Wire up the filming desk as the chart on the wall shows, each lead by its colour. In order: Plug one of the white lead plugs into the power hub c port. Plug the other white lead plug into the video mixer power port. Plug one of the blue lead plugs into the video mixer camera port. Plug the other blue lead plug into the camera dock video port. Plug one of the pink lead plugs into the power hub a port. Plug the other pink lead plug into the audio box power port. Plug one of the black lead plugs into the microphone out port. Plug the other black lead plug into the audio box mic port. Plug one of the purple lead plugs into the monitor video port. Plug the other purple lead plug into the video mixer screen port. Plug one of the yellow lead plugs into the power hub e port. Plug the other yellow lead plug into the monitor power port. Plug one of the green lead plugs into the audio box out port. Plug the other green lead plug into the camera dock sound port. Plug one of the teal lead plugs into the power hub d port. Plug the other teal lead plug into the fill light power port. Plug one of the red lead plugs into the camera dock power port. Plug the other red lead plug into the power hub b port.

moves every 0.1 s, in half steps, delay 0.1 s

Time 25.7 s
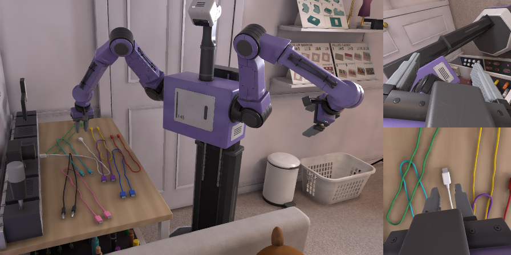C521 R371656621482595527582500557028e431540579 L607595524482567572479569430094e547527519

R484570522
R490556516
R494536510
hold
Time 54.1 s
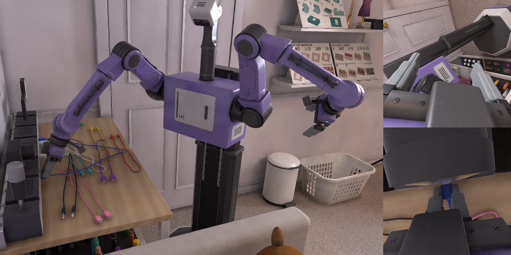C521 R368660519463591483458500591020e438552563 L608595524482567572479568430094e547527519

hold
R491504496
R500500500
hold
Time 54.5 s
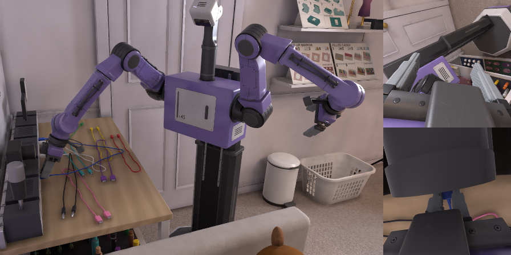C521 R367660519463591483459500591020e437552562 L608595525482568572479568430094e547527519

R503500501
R502500499499500503500
hold
hold
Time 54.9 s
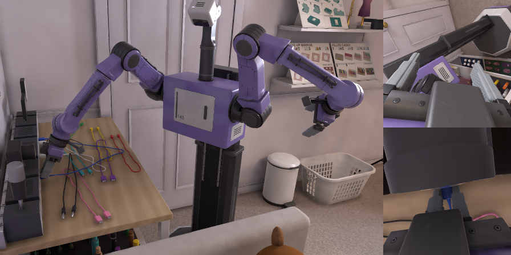C521 R368660519462591482459500591020e438551562 L607595524482567572479569430094e547527519

hold
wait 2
R500500500500500500510
R500500500500500500507
hold
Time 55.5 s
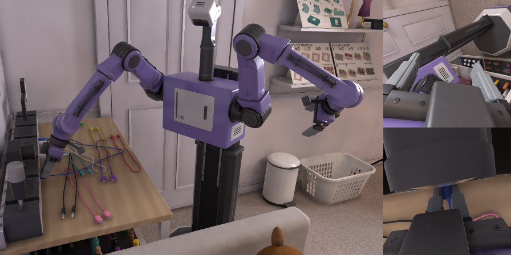C521 R368660519461591483459500591020e439551562 L607595524482567572479569430094e547527519

hold
R504494503
R512482505
R523464511
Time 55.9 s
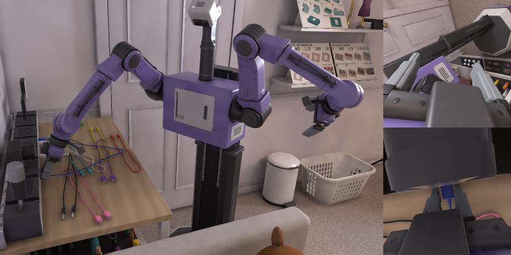C521 R368659519461591483459500591027e439551562 L607595524482567572479569430094e547527519

R534446514e543458519
R544430520e556448526
R552420523e566442534
R553418525e567442540
